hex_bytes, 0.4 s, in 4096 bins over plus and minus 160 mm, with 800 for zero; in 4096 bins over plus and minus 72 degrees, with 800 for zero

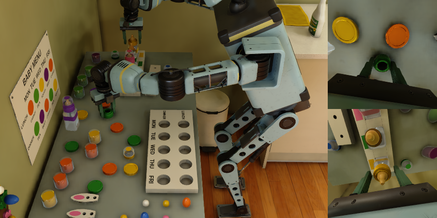R -159 929 1690, 0 100 1, -100 0 -2, 62. L -244 1031 1252, 1 100 0, 84 0 55, 45. Base. Camera 1050, 0 63 78, 100 0 0

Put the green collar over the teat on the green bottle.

7C780061A8008017C86EB80680F5BA80080080FB13800800800
